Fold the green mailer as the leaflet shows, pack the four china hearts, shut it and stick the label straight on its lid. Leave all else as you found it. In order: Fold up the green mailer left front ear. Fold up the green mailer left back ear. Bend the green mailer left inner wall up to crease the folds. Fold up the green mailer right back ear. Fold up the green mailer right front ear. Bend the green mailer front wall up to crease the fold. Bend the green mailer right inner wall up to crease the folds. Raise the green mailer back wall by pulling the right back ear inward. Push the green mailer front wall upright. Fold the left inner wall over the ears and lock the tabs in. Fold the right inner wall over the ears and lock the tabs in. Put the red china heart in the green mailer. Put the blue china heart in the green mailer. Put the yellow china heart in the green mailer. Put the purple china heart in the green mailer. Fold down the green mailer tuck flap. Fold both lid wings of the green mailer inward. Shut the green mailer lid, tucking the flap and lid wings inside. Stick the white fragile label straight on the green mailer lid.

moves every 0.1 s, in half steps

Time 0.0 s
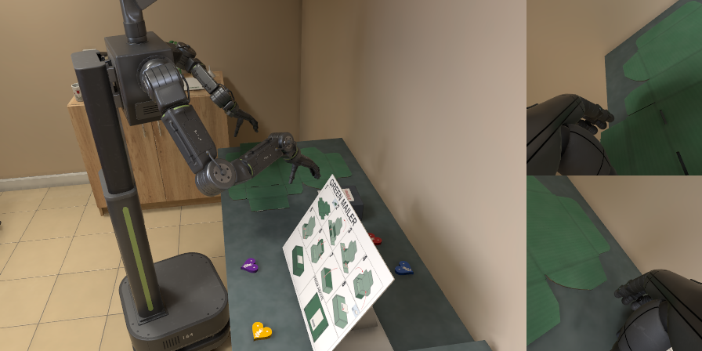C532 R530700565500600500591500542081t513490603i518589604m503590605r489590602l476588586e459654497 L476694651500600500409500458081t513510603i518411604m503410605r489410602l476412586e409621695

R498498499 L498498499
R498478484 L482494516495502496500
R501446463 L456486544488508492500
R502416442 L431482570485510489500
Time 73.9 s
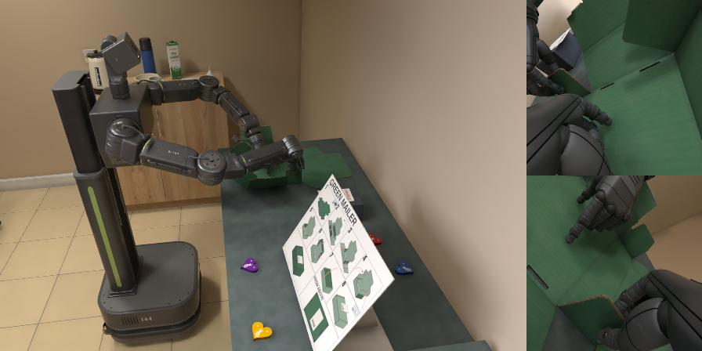C532 R525711590528596503489500599002t513532605i517547606m504546606r490548602l476548592e451670537 L492721617501600499440501580061t512512602i513413604m505463563r492467556l482467550e433658692

Rt500506498i500497499m500498499r500493500l500494500
Rt502517493i500492496m500496497
Rt503527486i499487493m500493495r500495498
Rt504529484i499487492m500493495r501495497
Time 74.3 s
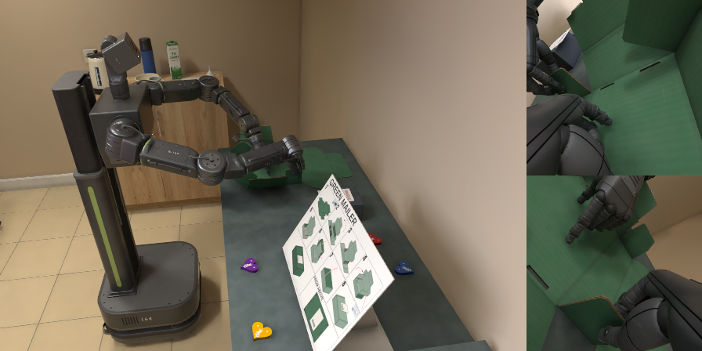C532 R525711590528596503489500599000t513534605i517544605m503544605r489543603l476542592e451670537 L492721617501600499440501580061t512512602i513413604m505463563r492467556l482467550e433658692

Rt503529485i499485493m501491496r501494497l501499500
Rr501495498
Rl500499500
hold
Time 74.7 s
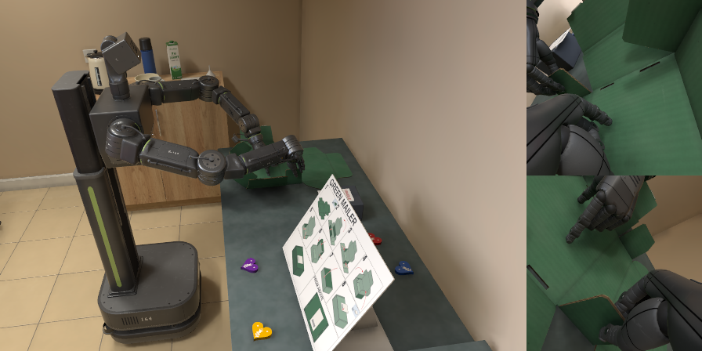C532 R525711590528596503489500599000t513534604i517544605m505544606r489543603l476541592e451670537 L492721617501600499440501580061t512512602i513413604m505463563r492467556l482467550e433658692

hold
Li501512503
hold
R498500499
Rr501494497
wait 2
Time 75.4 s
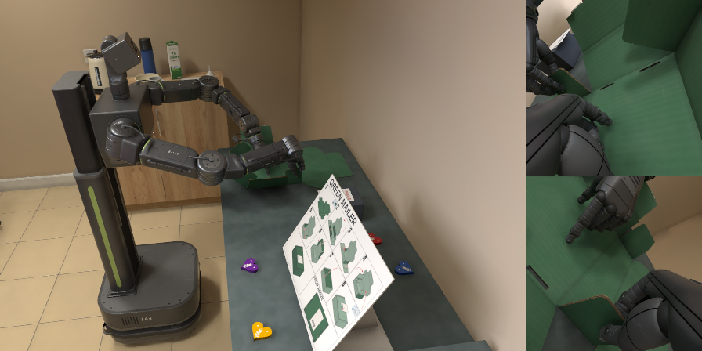C532 R525711590528596503489500599000t513534604i517544605m505544606r489543602l476541592e451670537 L492721617501600499440501580061t512512602i513413605m505463563r492467556l482467550e433658692

Li501511502
R498498499
R491492500500500496500 L497530503
R482486501500500489500 L497532503
R471482500501500483500e482508437 Li501512503
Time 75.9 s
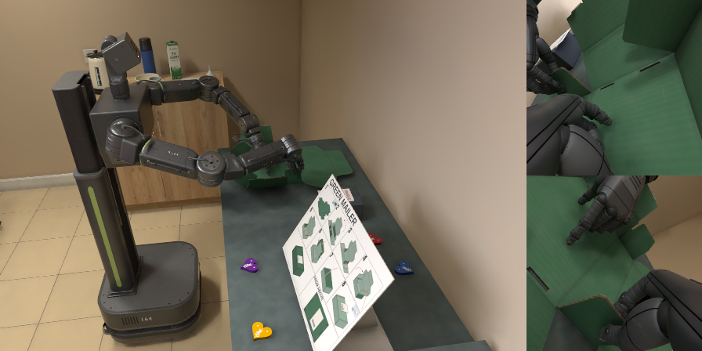C532 R525711590529596503489500599000t513534604i517544605m505544606r489543602l476541592e450670535 L492721617501600499440501580061t513512602i513413604m505463563r492467556l482467550e433658692

R463480499503502479500
R452484498504502477500
R445490499504500476500
R441496500504500476500
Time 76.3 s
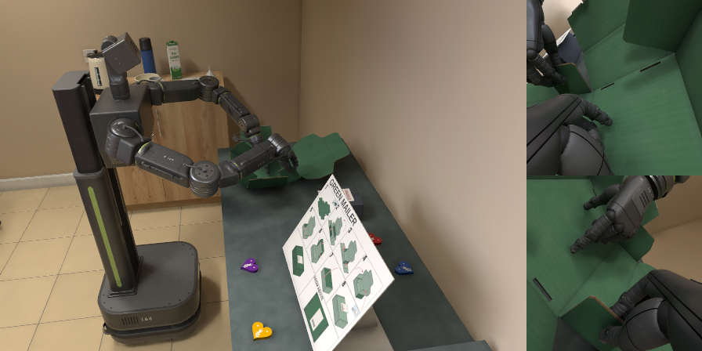C532 R518708590542590504489501599000t512533605i517543605m505543605r489543602l476541592e446672522 L492721617501600499441501580061t513512602i513413605m505463563r492467556l482467550e433658692

R438504501504500476500t506530484i499487494m499493496
R441512500504500476500
R445520501504500477500
R450526499504500477500m501494497
